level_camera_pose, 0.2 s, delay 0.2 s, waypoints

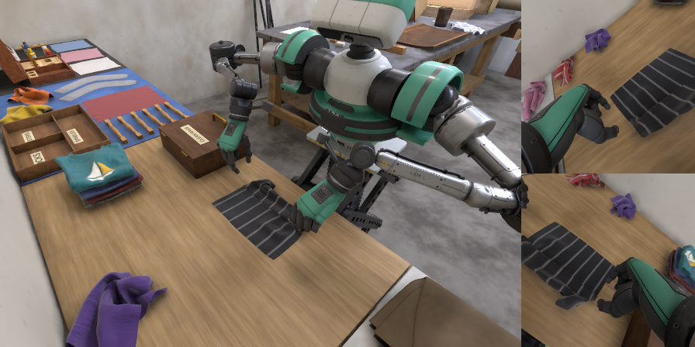R -55 542 713, 25 97 4, -63 19 -75, 23, tips 15 20 124, 15 73 126, 6 44 74, -10 40 66, -22 39 59. L 114 548 490, -1 98 18, 86 -9 51, 22, tips 15 -21 125, 15 -73 126, 6 -43 74, -10 -40 66, -21 -39 60. Base. Camera 641, 0 63 78, 100 0 0
R486636428525597504437519425023t500500500i500500500m500500500r500500500l500500500 L529637372499598518586491551022t500500500i500500500m500500500r500500500l500500500 B500500500

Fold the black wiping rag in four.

R485636427525597504437519425022l500500499 L528637372499598518586491551022t500501500l499500499
